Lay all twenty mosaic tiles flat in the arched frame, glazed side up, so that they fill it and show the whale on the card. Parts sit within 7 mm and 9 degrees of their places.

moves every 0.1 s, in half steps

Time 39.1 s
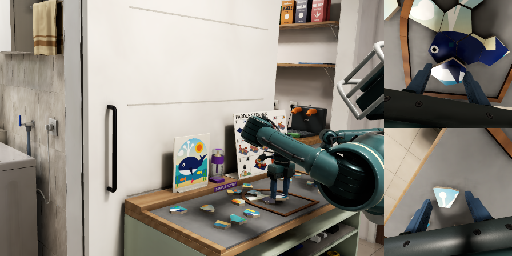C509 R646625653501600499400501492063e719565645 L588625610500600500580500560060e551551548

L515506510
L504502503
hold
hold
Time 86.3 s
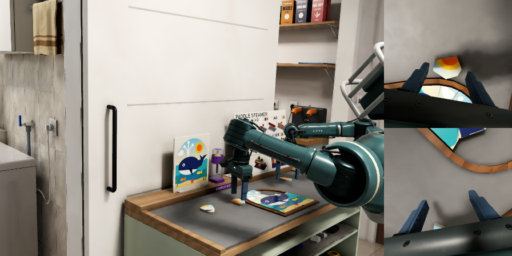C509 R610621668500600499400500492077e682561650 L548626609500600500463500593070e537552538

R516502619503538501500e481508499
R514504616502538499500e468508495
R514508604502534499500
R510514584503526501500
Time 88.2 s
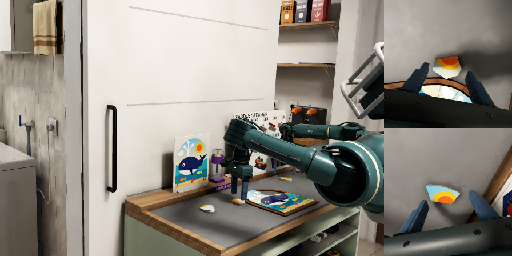C509 R614624697500600500403500525077e670566648 L548626609500600500464500593070e537552538

L500518500
L500524500
L500522500
L500516500
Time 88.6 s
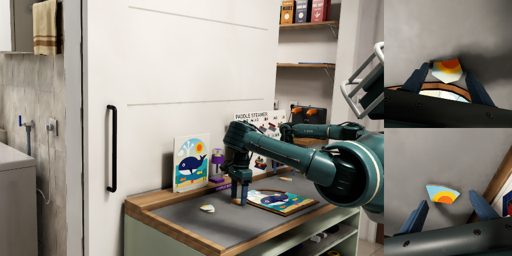C509 R614624698500600500403500525077e670566648 L548631609500600500464500593070e536554538

L500510500
L500504500500500500483
hold
hold
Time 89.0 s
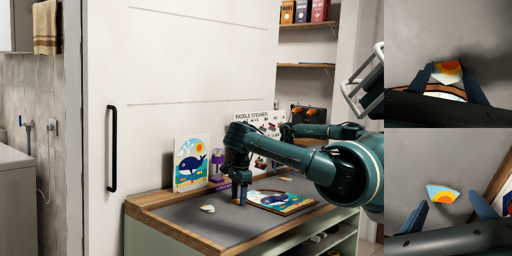C509 R614624698500600500403500525077e670566648 L548632609500600500464500593057e536554538

hold
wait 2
L500494500
L500484500
L504474503500506500500
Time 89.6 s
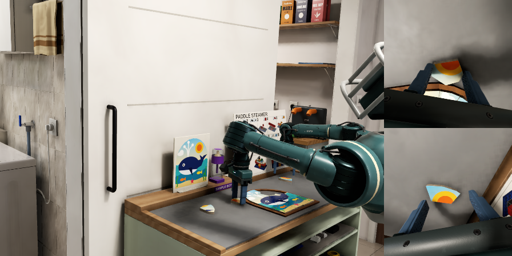C509 R614625698500600500403500525077e670566648 L548630609500600500464500593057e536554538

L508468507500514500500
L515466515500526500500
L523472521500540500500
L532482528500552500500
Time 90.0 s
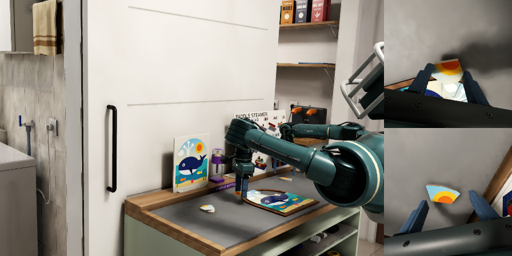C509 R614624697500600500403500525077e670566648 L551624612500600500482500598057e538552540

L536494532500562500500
L540498535500568500500
L543500536500568500500
L543500536500568500500
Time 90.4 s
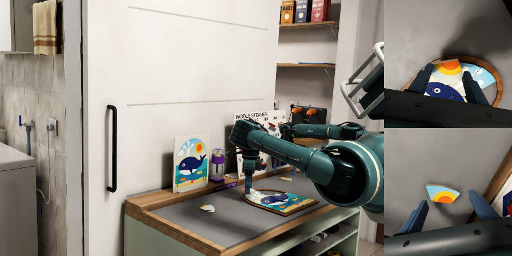C509 R614625698500600500403501525077e670566648 L558623618500600500523500597057e543554547

L541502537500570500500
L538500536500570500500
L541500537500570500500
L543500536500568500500
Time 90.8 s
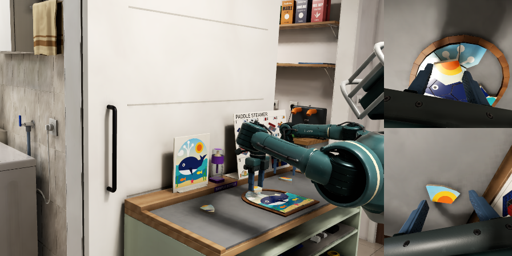C509 R614624697500600500403501525077e670566648 L568623627500600500572500569057e549557556

L543500536500570500500
L541500537502570499500
L541502537502570499500
L536506532500564500500
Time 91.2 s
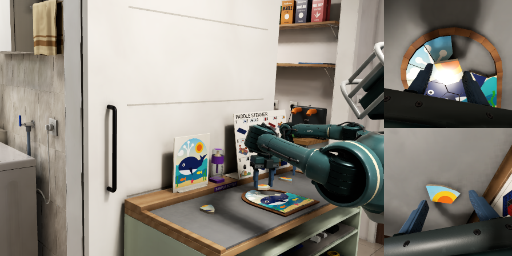C509 R614624698500600500403501525077e670566648 L577623635501600500597499525057e557560563

L533512527500556500500
L523514521500542500500
L515514515500528500500
L508510507501516502500
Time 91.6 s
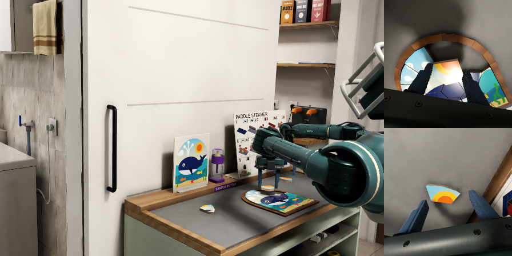C509 R614624698500600500403500525077e670566648 L583626640500600499600500492057e563563568

L504504503
hold
hold
hold
R506508494 L497506499499500498500
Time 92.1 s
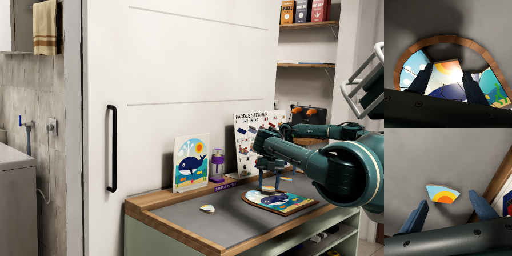C509 R614624698500600500403500525077e670566648 L583626640500600500599500489057e564563568

R509514491 L496512497
R509518495 L499516498
R503518498 L499516498
R500516500 L499512494
